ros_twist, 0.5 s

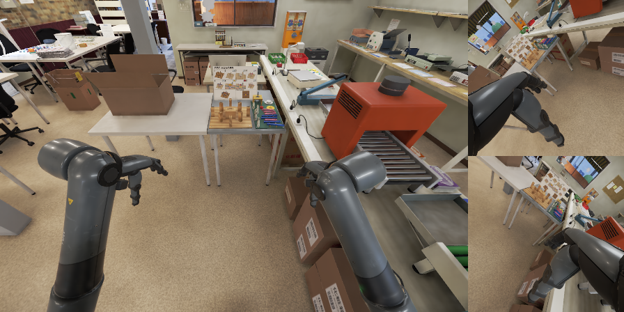R 481 -239 303, 1 0 -100, 100 1 1, 96, tips 17 -13 122, 29 102 125, 6 107 125, -18 107 121. L 460 254 342, -1 1 -100, -94 34 1, 96, tips 17 13 122, 29 -106 123, 6 -107 125, -18 -107 121. Base. Head 0 43. Camera 134 0 767, 73 0 -68, 0 -100 0

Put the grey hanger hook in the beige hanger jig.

right_twist: {linear: {x: 0.000, y: 0.000, z: 0.000}, angular: {x: 0.00, y: 0.00, z: 0.00}}
right_gripper: {position: 0.096}
right_thumb: {thumb_x: 0.000, thumb_y: 0.000, thumb_z: 0.000}
right_index: {index_x: 0.000, index_y: 0.000, index_z: 0.000}
right_middle: {middle_x: 0.000, middle_y: 0.000, middle_z: 0.000}
right_ring: {ring_x: 0.000, ring_y: 0.000, ring_z: 0.000}
left_twist: {linear: {x: 0.000, y: 0.000, z: 0.000}, angular: {x: 0.00, y: 0.00, z: 0.00}}
left_gripper: {position: 0.096}
left_thumb: {thumb_x: 0.000, thumb_y: 0.000, thumb_z: 0.000}
left_index: {index_x: 0.000, index_y: 0.000, index_z: 0.000}
left_middle: {middle_x: 0.000, middle_y: 0.000, middle_z: 0.000}
left_ring: {ring_x: 0.000, ring_y: 0.000, ring_z: 0.000}
cmd_vel: {linear: {x: 0.324, y: 0.000}, angular: {z: -0.004}}
head: {pan: 0.00, tilt: 0.00}
